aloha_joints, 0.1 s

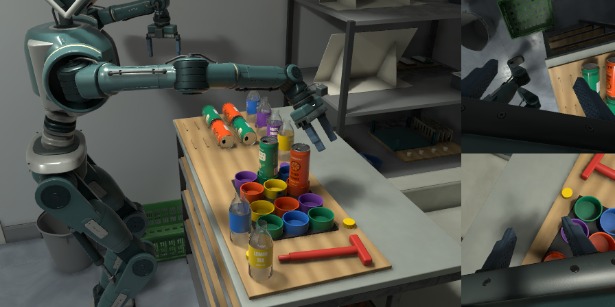R joints 98 32 -115 54 -110 68 -99, 687 -403 198, 38 -48 -79, -78 -62 0, 67. L joints 102 86 -87 111 -84 104 -94, 360 429 259, -1 0 -100, 87 -50 -1, 110. Torso joints 392. Base. Camera 130 -1436 763, 23 86 -46, 96 -27 -2
[1.774, 1.506, -1.520, 1.940, -1.461, 1.807, -1.648, 1.00, 1.717, 0.557, -2.009, 0.936, -1.920, 1.186, -1.723, 0.60, 0.392, 0.000, 0.000, 0.000]

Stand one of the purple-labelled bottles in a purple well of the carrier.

[1.774, 1.506, -1.521, 1.939, -1.462, 1.807, -1.648, 1.00, 1.720, 0.556, -2.009, 0.947, -1.922, 1.188, -1.721, 0.38, 0.392, 0.000, 0.000, 0.000]
